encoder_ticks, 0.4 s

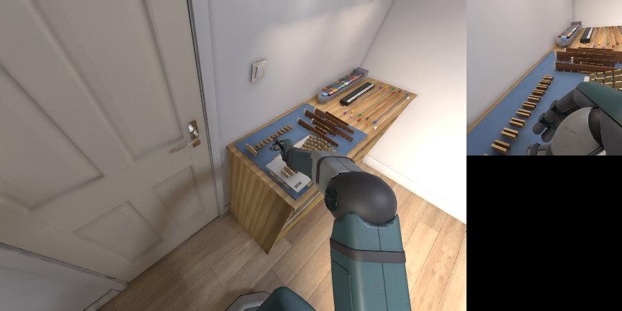R joints -49 51 83 -8 63, 528 596 923, -9 72 -69, 100 6 -6, 14, tips 15 33 124, 21 61 126, 4 61 126. Torso joints 613. Base. Head 52 49. Camera -11 234 1562, 41 52 -75, 78 -62 0
1490,2627,2991,1957,2764,14,15,33,124,21,61,126,4,61,126,613,0,0,2048,2634,2601

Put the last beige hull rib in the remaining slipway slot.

1431,2667,2964,1920,2820,13,15,33,125,21,61,126,4,62,126,613,0,0,2048,2634,2601
